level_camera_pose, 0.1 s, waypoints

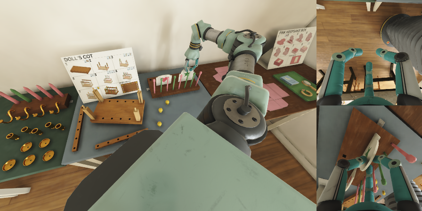R 218 466 660, 0 100 0, 24 0 -97, 16, tips 0 -15 147, 14 8 146, -14 8 147. L -484 282 -117, 0 100 0, 70 0 72, 38, tips 0 27 147, 23 -14 147, -23 -13 147. Base. Head -46 54. Camera 607, 0 81 58, 100 0 0
R555616415500600500524500403016t500500500i500500500m500500500 L379571221500600500570500572038t500500500i500500500m500500500 B500500500 E500500

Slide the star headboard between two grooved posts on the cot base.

R555616415500600500524500403006t500505500i495497500m505496500 L379571220500600500570500572037 E504500
